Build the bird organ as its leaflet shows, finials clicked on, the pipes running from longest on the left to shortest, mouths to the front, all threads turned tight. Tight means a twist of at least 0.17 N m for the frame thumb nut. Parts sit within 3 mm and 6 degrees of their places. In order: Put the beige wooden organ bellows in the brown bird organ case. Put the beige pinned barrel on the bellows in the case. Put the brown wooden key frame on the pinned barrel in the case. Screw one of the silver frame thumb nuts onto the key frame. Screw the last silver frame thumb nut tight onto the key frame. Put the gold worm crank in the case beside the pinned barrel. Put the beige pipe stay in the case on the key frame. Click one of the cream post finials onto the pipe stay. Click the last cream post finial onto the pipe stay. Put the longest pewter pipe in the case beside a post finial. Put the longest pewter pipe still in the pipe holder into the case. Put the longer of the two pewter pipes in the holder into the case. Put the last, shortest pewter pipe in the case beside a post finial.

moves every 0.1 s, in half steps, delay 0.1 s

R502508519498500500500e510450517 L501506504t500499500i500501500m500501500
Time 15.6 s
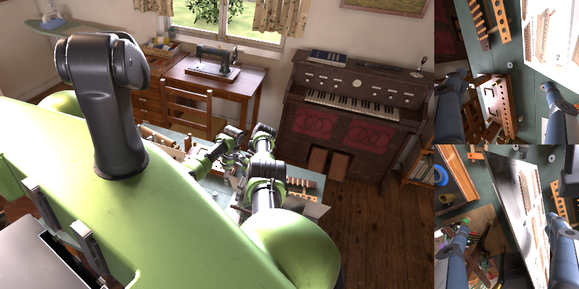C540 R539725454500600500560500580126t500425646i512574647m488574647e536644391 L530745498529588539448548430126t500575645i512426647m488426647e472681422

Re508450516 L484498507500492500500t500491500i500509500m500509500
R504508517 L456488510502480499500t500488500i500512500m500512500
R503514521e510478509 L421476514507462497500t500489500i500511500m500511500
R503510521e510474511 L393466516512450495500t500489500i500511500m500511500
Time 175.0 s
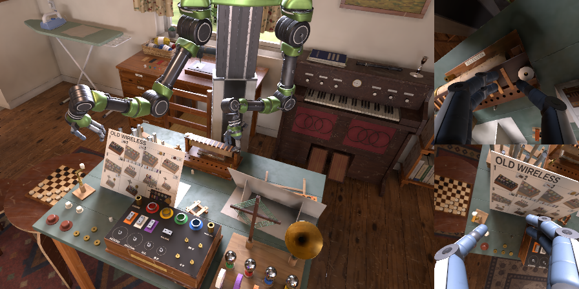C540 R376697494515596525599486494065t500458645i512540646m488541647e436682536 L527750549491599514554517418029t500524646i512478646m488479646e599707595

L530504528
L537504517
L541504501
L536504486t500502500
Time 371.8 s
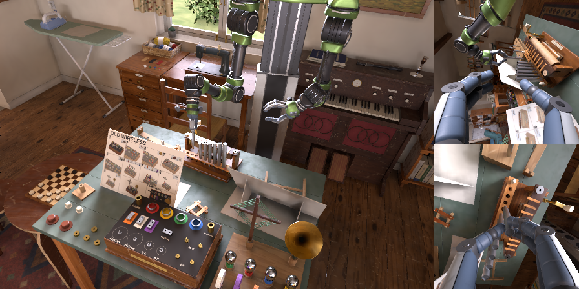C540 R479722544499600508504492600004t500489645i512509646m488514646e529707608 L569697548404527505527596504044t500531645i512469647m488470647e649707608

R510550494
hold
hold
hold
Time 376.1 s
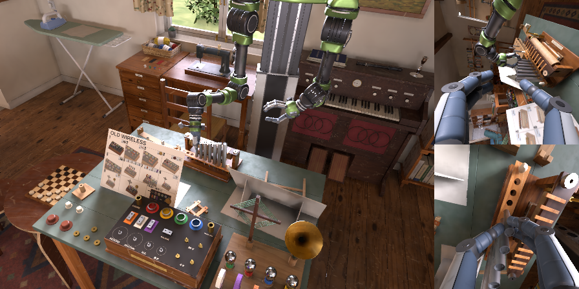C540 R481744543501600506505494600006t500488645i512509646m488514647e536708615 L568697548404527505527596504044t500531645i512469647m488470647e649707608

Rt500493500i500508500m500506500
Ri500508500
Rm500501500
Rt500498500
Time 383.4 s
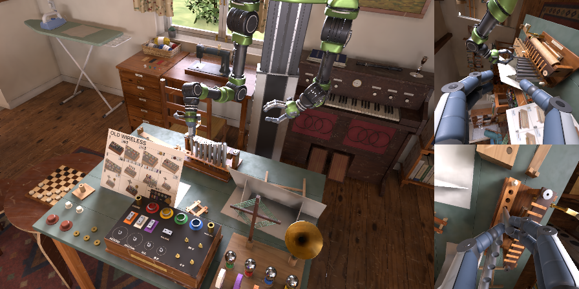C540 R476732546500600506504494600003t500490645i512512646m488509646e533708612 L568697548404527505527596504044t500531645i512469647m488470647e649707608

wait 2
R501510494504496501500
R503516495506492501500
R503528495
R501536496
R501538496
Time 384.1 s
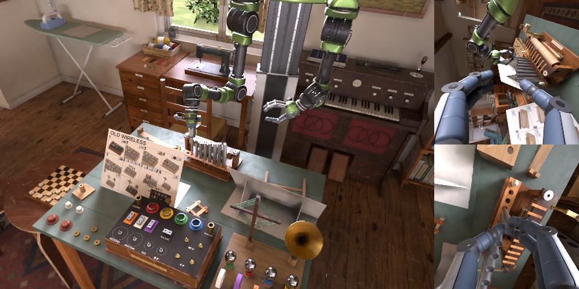C540 R476734546499600508501492600003t500490645i512512646m488509646e533708612 L568697548404527505527596504044t500531645i512469647m488470647e649707608

R499532496
hold
R499512498
hold
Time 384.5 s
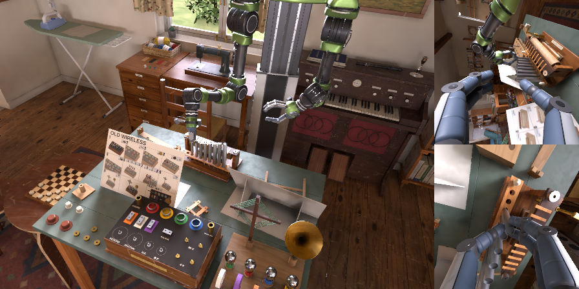C540 R476739546499600509500491600003t500490645i512512646m488509647e533708613 L568697548404527505527596504044t500531645i512469647m488470647e649707608

hold
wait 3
R500506498
R500510498502500499500
R500514498
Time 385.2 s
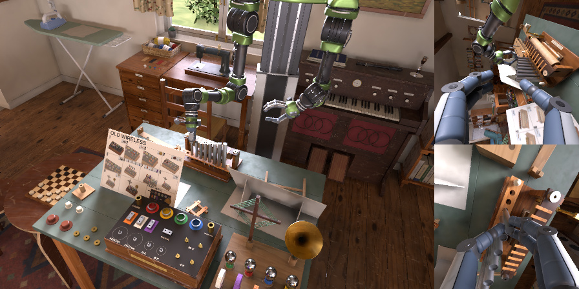C540 R476740546499600509500491600003t500490645i512512646m488509647e534708613 L568697548404527505527596504044t500531645i512469647m488470647e649707608

R501518496
R499520496
R499520498
R499520498
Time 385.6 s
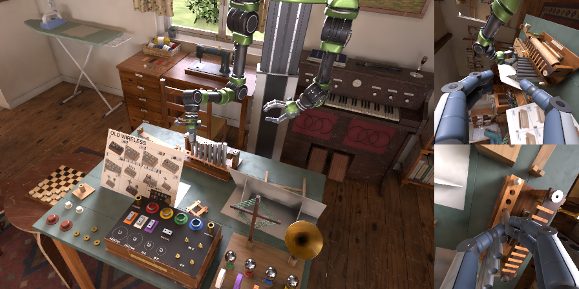C540 R476742546499600510500490600003t500490645i512512646m488509647e534708613 L568697548404527505527596504044t500531645i512469647m488470647e649707608

R500520498
R500518498
R500518498
R499516498
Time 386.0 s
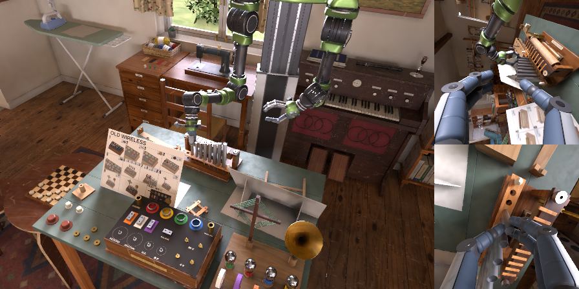C540 R476744546499600510500490600003t500490645i512512646m488509647e534708613 L568697548404527505527596504044t500531645i512469647m488470647e649707608

R499514496
hold
hold
hold
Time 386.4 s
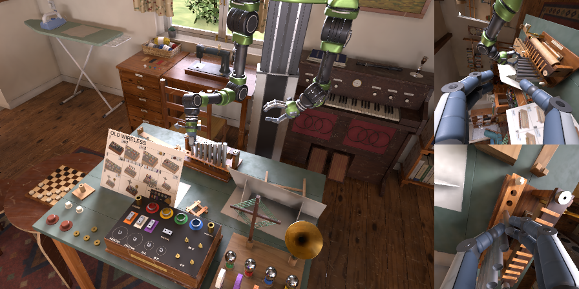C540 R476746546499600509500491600003t500490645i512512646m488509647e534708614 L568697548404527505527596504044t500531645i512469647m488470647e649707608

Rt500507498m500494498
Rt500503499i500497499m500497499
Rt500499500i500501500m500501500
Rt500498500i500502500m500502500
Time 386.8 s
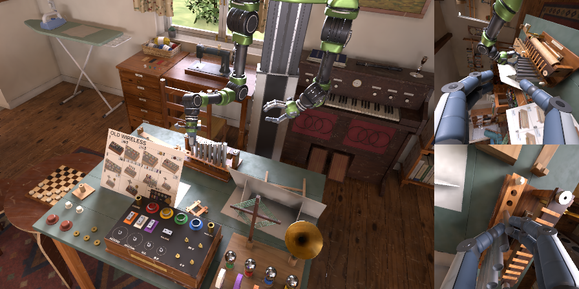C540 R476746546499600509500491600004t500489645i512512646m488509647e534708614 L568697548404527505527596504044t500531645i512469647m488470647e649707608

Rt500497500i500503500m500503500
Rt500496500i500504500m500504500
Rt500494500i500506500m500508500
Ri500504500m500506500
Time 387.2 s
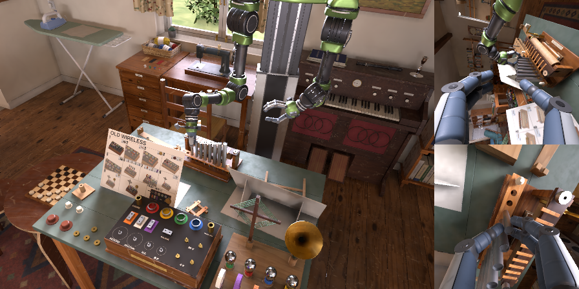C540 R476746546499600509500491600011t500486645i512516647m488513647e534708614 L568697548404527505527596504044t500531645i512469647m488470647e649707608

Ri500501500
Rt500498500
hold
hold
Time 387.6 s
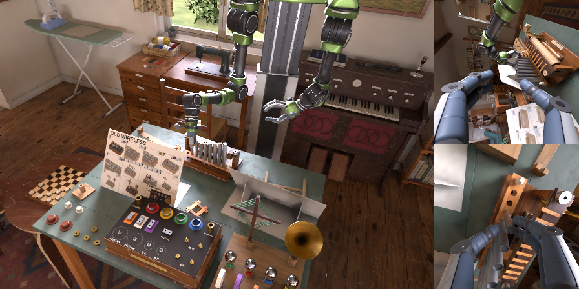C540 R476746546499600509500491600020t500481645i512519647m488518647e534708614 L568697548404527505527596504044t500531645i512469647m488470647e649707608

hold
R500488498
R499462498
R477438501
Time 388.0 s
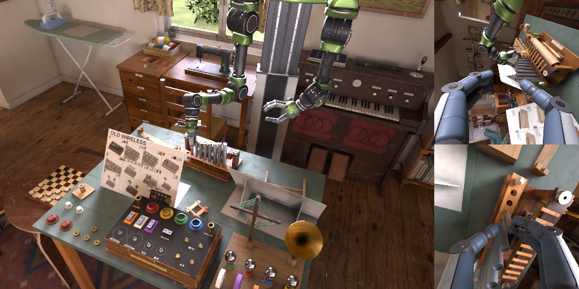C540 R476746546499600510500490600020t500480645i512518646m488518647e534708614 L568697548404527505527596504044t500531645i512469647m488470647e649707608

R449426506498500500500
R411432512
R381446517
R358464520500502500500
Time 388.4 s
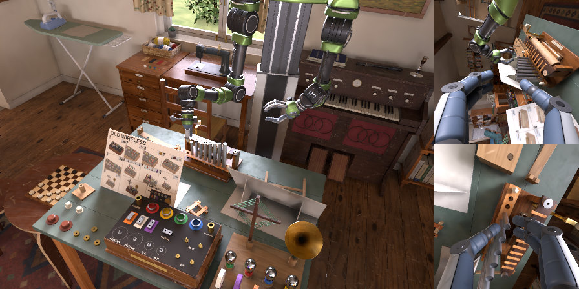C540 R469734547499600508500492600020t500480645i512518646m488518647e529708609 L569697548404527505527596504044t500531645i512469647m488470647e649707608

R349478522498502500500
R347490523
R346498525
R346504525498502501500
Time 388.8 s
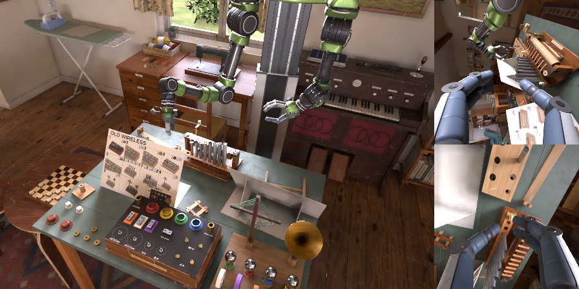C540 R445729551500600507501493600020t500480645i512518646m488518647e513704600 L568697548404527505527596504044t500531645i512469647m488470647e649707608

R347510523
R347518521
R347524521
R355534521498500501500
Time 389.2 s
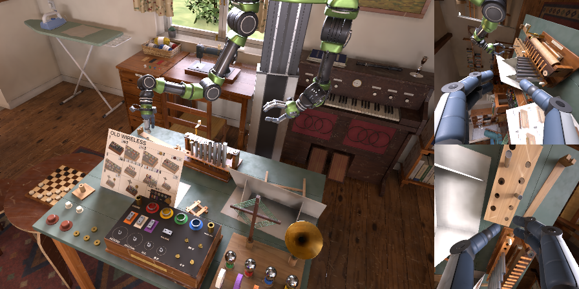C540 R415730556501600506502494600020t500480645i512518646m488518647e489694596 L568697548404527505527596504044t500531645i512469647m488470647e649707608

R366542520
R390556515498502501500
R411566510
R443568505
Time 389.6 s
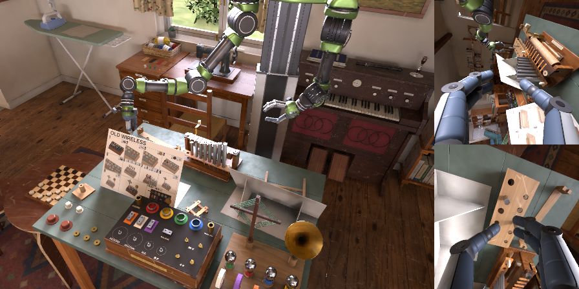C540 R395736560501600505502495600020t500480645i512518646m488518647e476685595 L568697548404527505527596504044t500531645i512469647m488470647e649707608

R469558501
R488542497
hold
R497510495500500502500
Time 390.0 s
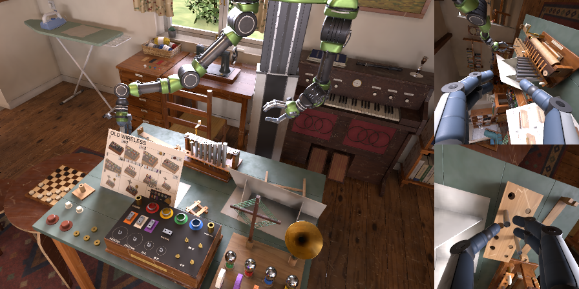C540 R388746561501600505502495600020t500480645i512518646m488518647e469679594 L568697548404527505527596504044t500531645i512469647m488470647e649707608

hold
hold
hold
hold
R503514495
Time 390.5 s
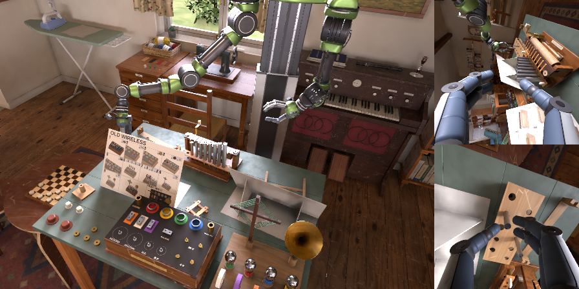C540 R388747561500600505502495600020t500480645i512518646m488518647e469679594 L568697548404527505527596504044t500531645i512469647m488470647e649707608

R510526494
R510536494
R505538497
R499534496
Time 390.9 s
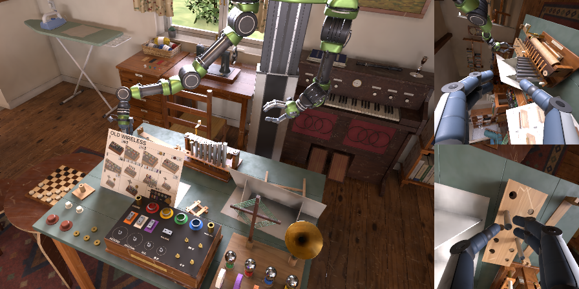C540 R389751560500600505502495600020t500480645i512518646m488518647e470680594 L568697548404527505527596504044t500531645i512469647m488470647e649707608

R497528497
hold
R497510497
hold
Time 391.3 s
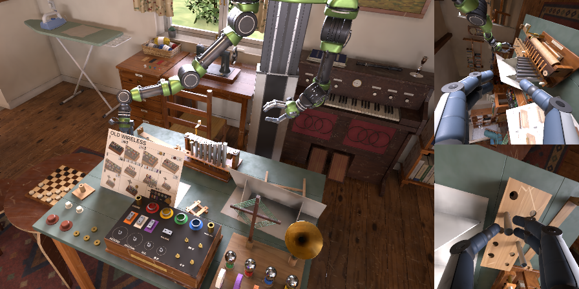C540 R389754560500600505502495600020t500480645i512518646m488518647e469679594 L568697548404527505527596504044t500531645i512469647m488470647e649707608

hold
R497504495t500505500i500495500m500494500
hold
Rt500505500i500495500m500494500
Rt500505500i500495500m500494500
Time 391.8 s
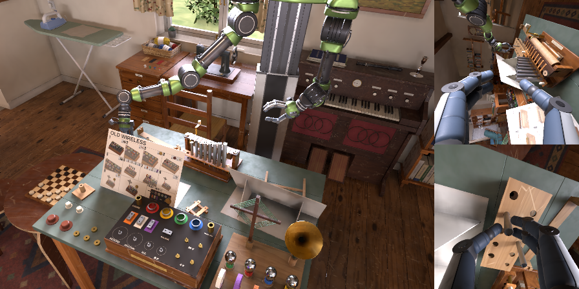C540 R389754560500600505502495600012t500484645i512515647m488514647e469679594 L568697548404527505527596504044t500531645i512469647m488470647e649707608

Rt500505500i500495500m500494500
Rt500505500i500495500m500494500
Rt500501500i500499500
Rt500504498i500497498m500497498
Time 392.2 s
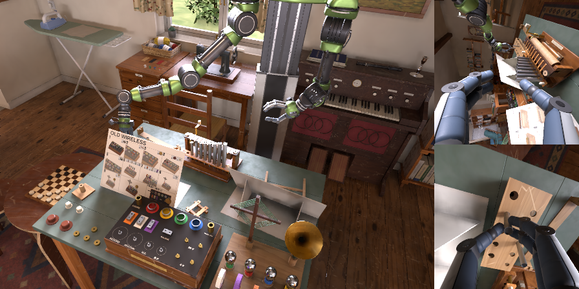C540 R389754560500600505502495600005t500488646i512511647m488509648e469679594 L568697548404527505527596504044t500531645i512469647m488470647e649707608

Rt500508496i500494497m500495497
Rt500511495i500492497m500493496
R497490497t500509496
R499468498t500509496i500492497
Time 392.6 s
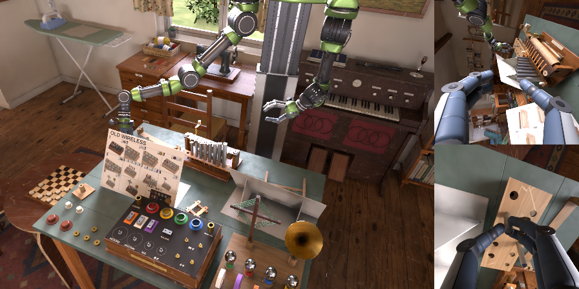C540 R389754560500600505502495600002t500489645i512511647m488508646e469679594 L568697548404527505527596504044t500531645i512469647m488470647e649707608

R499446498
R499432498
R507424496
R518418494
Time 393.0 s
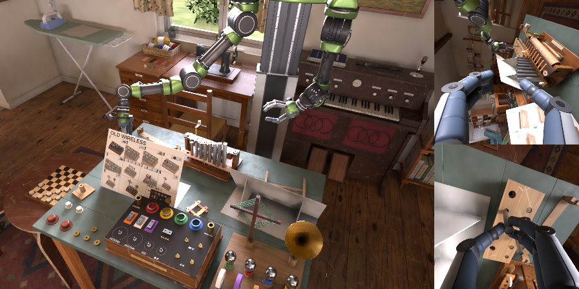C540 R389745560500600505502495600002t500490645i512511647m488508646e471681595 L568697548404527505527596504044t500531645i512469647m488470647e649707608

R544418490
R571424486
R601434483
R622446481502500499500
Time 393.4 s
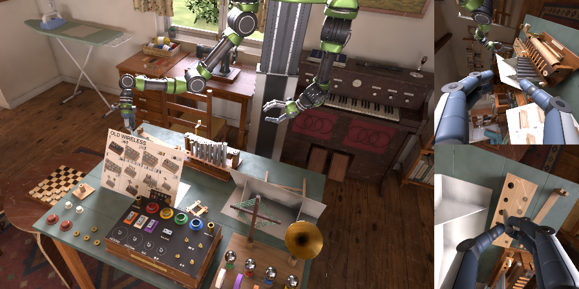C540 R397731559499600505502495600002t500490645i512511647m488508646e477686595 L568697548404527505527596504044t500531645i512469647m488470647e649707608

R637458479
R643470476502502499500
R646480475502502499500
R648488475
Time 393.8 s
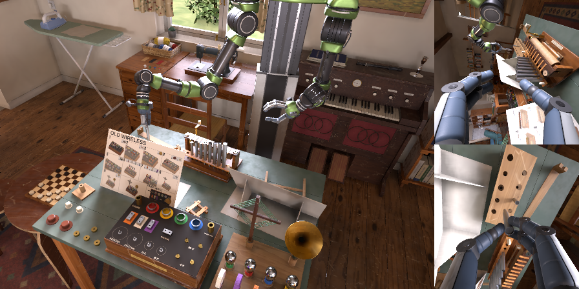C540 R420723556499600505503495600002t500490645i512511647m488508646e493697596 L568697548404527505527596504044t500531645i512469647m488470647e649707608

R647496477
R647504477502500499500
R645516477
R643526476
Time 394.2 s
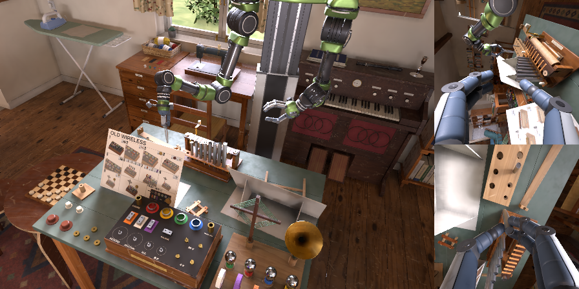C540 R446722553499600506503494600002t500490645i512511647m488508646e511704600 L568697548404527505527596504044t500531645i512469647m488470647e649707608

R628542479
R603556483
R569562487t500508497i500491496
R535556492502502499500
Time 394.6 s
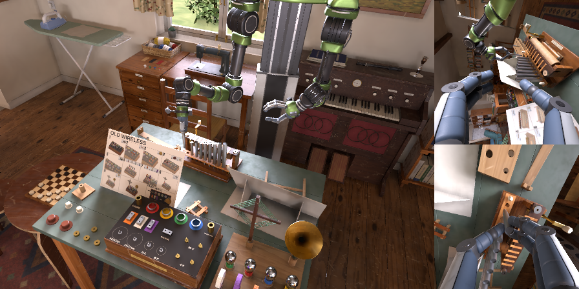C540 R467729550499600507503493600002t500490645i512511647m488508646e527707607 L569697548404527505527596504044t500531645i512469647m488470647e649707608

R514542495
R503524497500500498500
R499512498
hold
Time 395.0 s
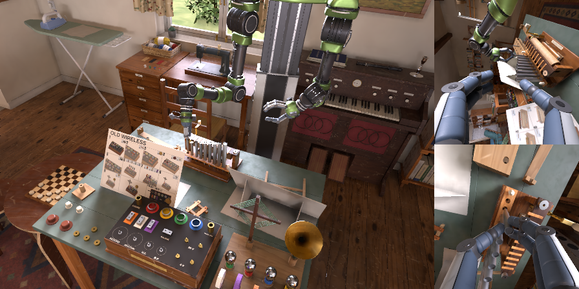C540 R470735549500600508504492600002t500489645i512510646m488507646e531708611 L568697548404527505527596504044t500531645i512469647m488470647e649707608

hold
hold
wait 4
R501512496501500504500
R503520497501498506500m500495498
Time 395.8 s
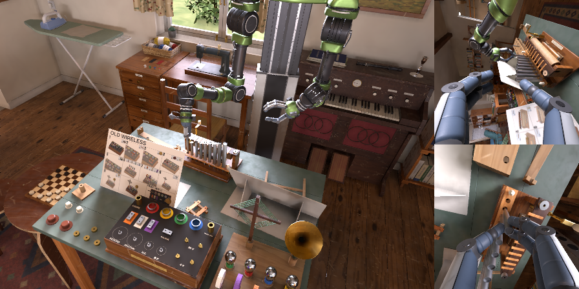C540 R470735549500600507503493600002t500489645i512510646m488507646e531708611 L568697548404527505527596504044t500531645i512469647m488470647e649707608

R503530497
R502536499
R500534498
R499530496
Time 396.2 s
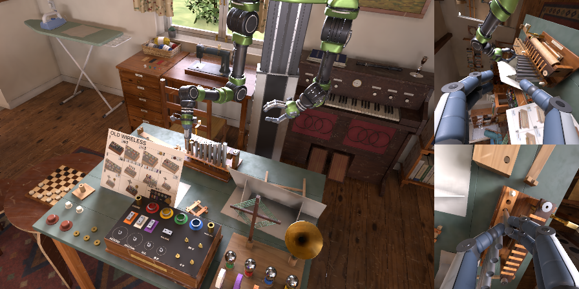C540 R470739549497600508503493600002t500489645i512510646m488507646e533708612 L568697548404527505527596504044t500531645i512469647m488470647e649707608

R499520496
hold
hold
hold
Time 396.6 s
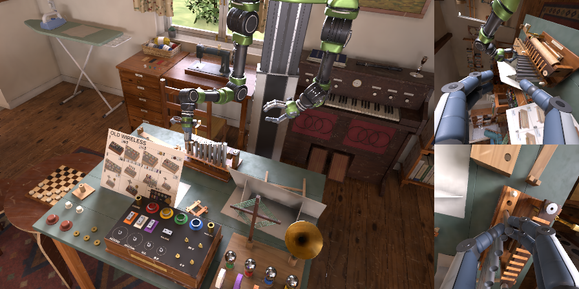C540 R470742549497600507503493600002t500489645i512510646m488507646e534708613 L568697548404527505527596504044t500531645i512469647m488470647e649707608

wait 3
R500506500
R500510500500500498500
R500514500
R499518498
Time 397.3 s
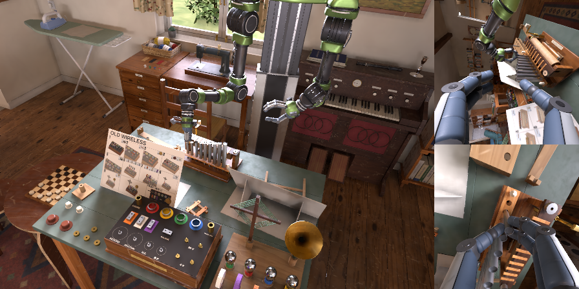C540 R470743550498600507503493600002t500489645i512510646m488507646e534708613 L568697548404527505527596504044t500531645i512469647m488470647e649707608

R499520498
R499522498
R499520498
R500518498
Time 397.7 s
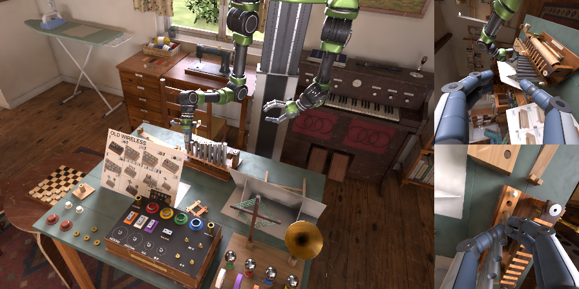C540 R470746550498600507502493600002t500489645i512510646m488507646e534708613 L568697548404527505527596504044t500531645i512469647m488470647e649707608

R500518498
R501518496
R499516496
R499514496
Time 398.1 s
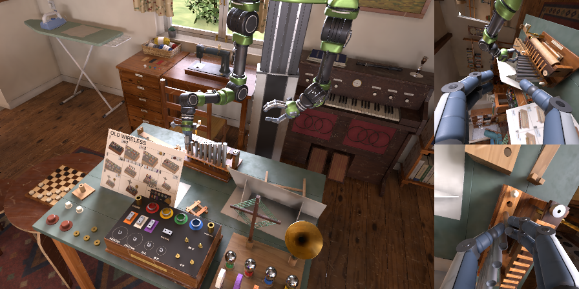C540 R470748550498600507503493600002t500489645i512510646m488507646e535708614 L568697548404527505527596504044t500531645i512469647m488470647e649707608

hold
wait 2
Rt500506497i500493497m500497499
Rt500502499i500498499m500499500
Rt500499500i500501500m500501500
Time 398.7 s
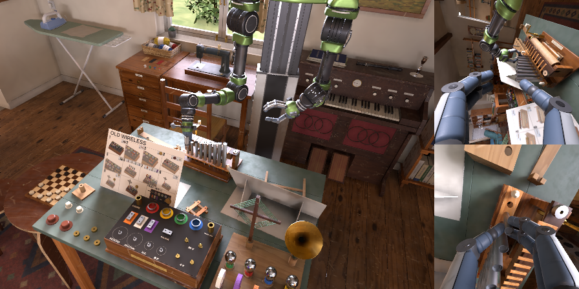C540 R470749549498600507503493600002t500489645i512510646m488508646e535708614 L568697548404527505527596504044t500531645i512469647m488470647e649707608

Rt500498500i500502500m500502500
Rt500497500i500503500m500503500
Rt500496500i500504500m500504500
Rt500494500i500506500m500509500
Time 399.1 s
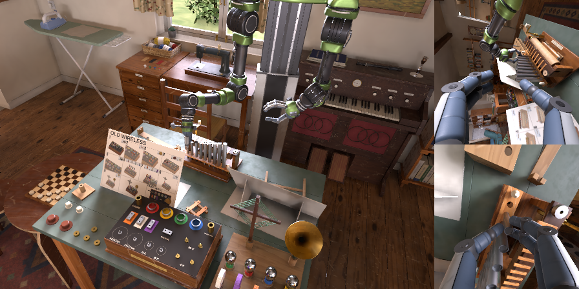C540 R470749549498600507503493600008t500486645i512513647m488510646e535708614 L568697548404527505527596504044t500531645i512469647m488470647e649707608

Ri500504500
Rm500505500
hold
hold
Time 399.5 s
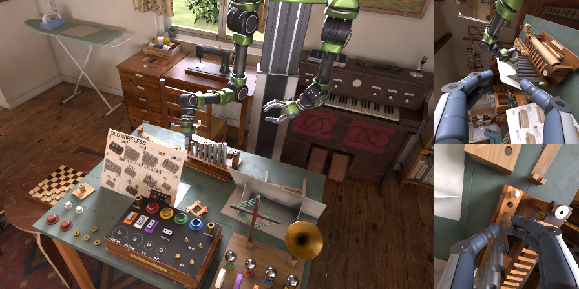C540 R470749549498600507503493600019t500481645i512518647m488518646e535708614 L568697548404527505527596504044t500531645i512469647m488470647e649707608

hold
R499500498
R499480498
R496454499
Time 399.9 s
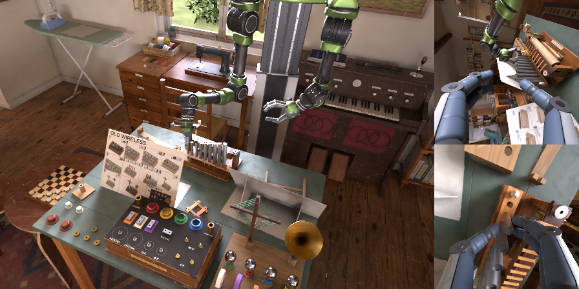C540 R470749550498600507503493600020t500481645i512518647m488518646e535708614 L568697548404527505527596504044t500531645i512469647m488470647e649707608

R476432505
R452422511
R414430523499500498500
R384446530
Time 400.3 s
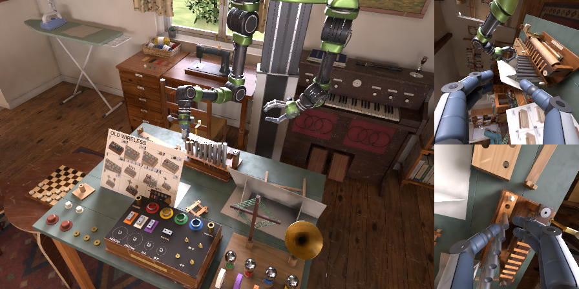C540 R465737551498600507503493600020t500481645i512518647m488518646e532708611 L569697548404527505527596504044t500531645i512469647m488470647e649707608

R364470538
R355488538
R355506540498500500500
R357518540
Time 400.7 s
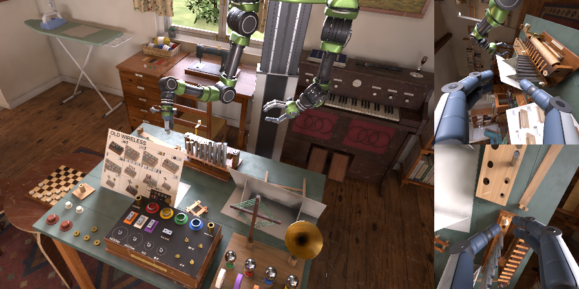C540 R443731557499600506502494600020t500481645i512518647m488518646e517706604 L568697548404527505527596504044t500531645i512469647m488470647e649707608

R359536539
R368550537
R395568529498500500500
R423578521
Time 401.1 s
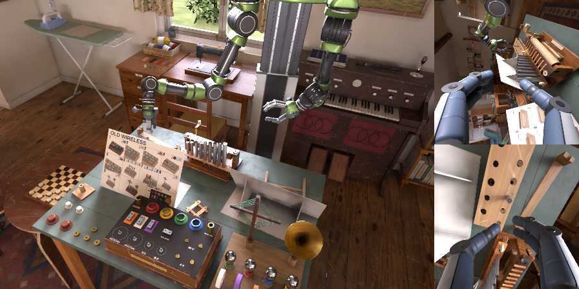C540 R419737564500600505502495600020t500481645i512518647m488518646e500701601 L568697548404527505527596504044t500531645i512469647m488470647e649707608

R459572509
R481556502
R497532497
R500516498
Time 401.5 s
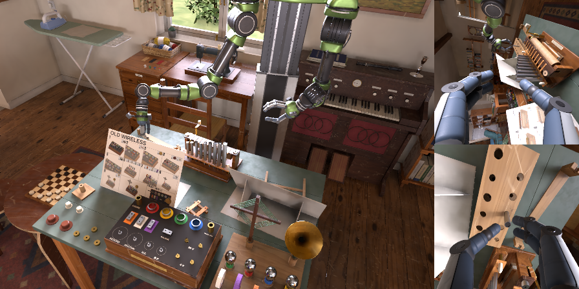C540 R412748567500600504502496600020t500481645i512518647m488518646e494698601 L568697548404527505527596504044t500531645i512469647m488470647e649707608

hold
hold
hold
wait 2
R507512496
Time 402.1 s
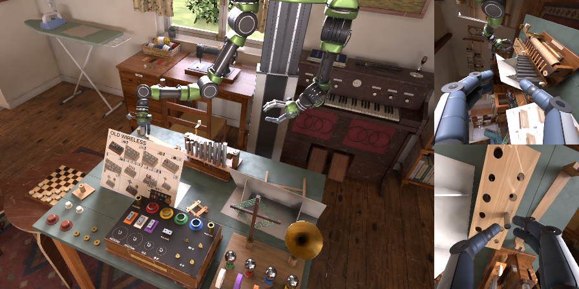C540 R412749567500600504502496600020t500481645i512518647m488518646e494698601 L568697548404527505527596504044t500531645i512469647m488470647e649707608

R511524496
R511534496
R505536497
R501532496
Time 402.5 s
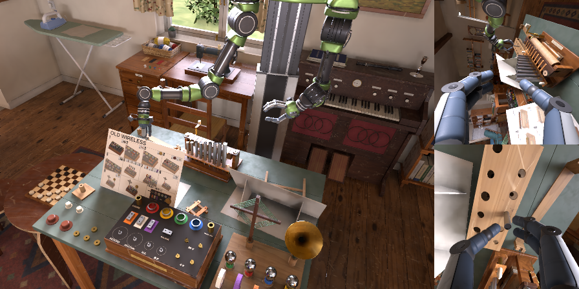C540 R413753567500600504502496600020t500481645i512518647m488518646e495698602 L568697548404527505527596504044t500531645i512469647m488470647e649707608

R500526498
R500518498
hold
hold
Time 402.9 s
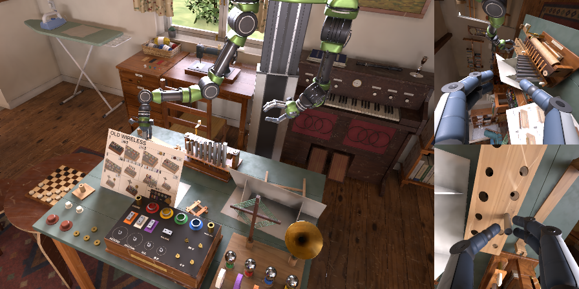C540 R413757567500600504502496600020t500481645i512518647m488518646e495699602 L568697548404527505527596504044t500531645i512469647m488470647e649707608

hold
Rt500503500i500496500m500496500
Rt500504500i500495500m500495500
Ri500495500
Rt500504500i500495500m500495500
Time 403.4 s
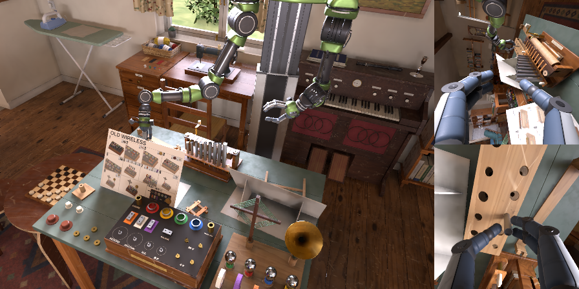C540 R413757567500600504502496600013t500484645i512514647m488515647e495699602 L568697548404527505527596504044t500531645i512469647m488470647e649707608

Rt500504500i500495500m500495500
Rt500504500i500495500m500495500
Rt500504500i500495500m500495500
Rt500500501i500499500m500499500
